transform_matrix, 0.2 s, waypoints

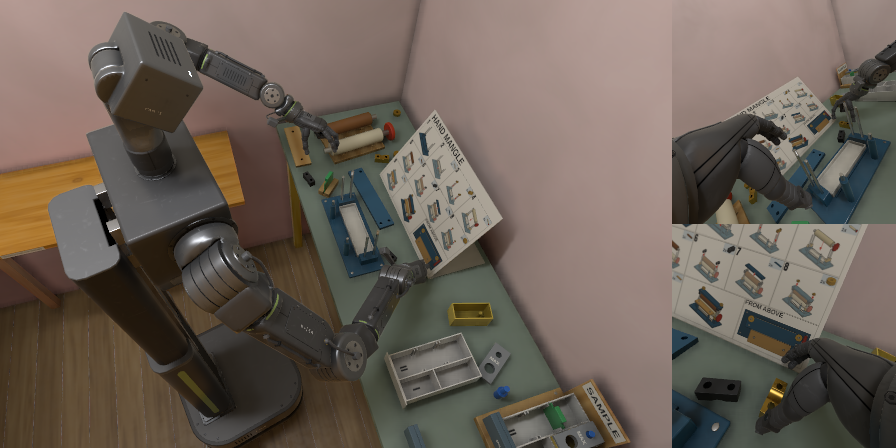R 571 -172 896, 10 43 -90, 98 -21 0, 74, tips 13 -4 105, 20 83 105, 5 83 105, -8 34 55, -18 33 50. L 485 199 1092, 5 -42 -90, -78 54 -30, 72, tips 13 3 104, 20 -81 106, 5 -82 106, -8 -34 55, -18 -33 50. Base. Camera 54 -578 2050, 30 46 -83, 87 -50 3
right matrix: 0.191 0.977 0.095 0.571 0.879 -0.214 0.425 -0.172 0.436 0.002 -0.900 0.896; gripper: 0.074; thumb: 0.013 -0.004 0.105; index: 0.020 0.083 0.105; middle: 0.005 0.083 0.105; ring: -0.008 0.034 0.055; little: -0.018 0.033 0.050
left matrix: -0.618 -0.785 0.054 0.485 -0.726 0.542 -0.423 0.199 0.303 -0.300 -0.905 1.092; gripper: 0.072; thumb: 0.013 0.003 0.104; index: 0.020 -0.081 0.106; middle: 0.005 -0.082 0.106; ring: -0.008 -0.034 0.055; little: -0.018 -0.033 0.050
base: 0.000 0.000 0.000

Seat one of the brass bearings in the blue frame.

right matrix: 0.191 0.977 0.095 0.571 0.880 -0.213 0.425 -0.172 0.436 0.003 -0.900 0.896; index: 0.020 0.083 0.106; ring: -0.009 0.034 0.056; little: -0.017 0.033 0.050
left matrix: -0.618 -0.785 0.054 0.485 -0.726 0.542 -0.423 0.199 0.302 -0.301 -0.905 1.092; little: -0.018 -0.033 0.049
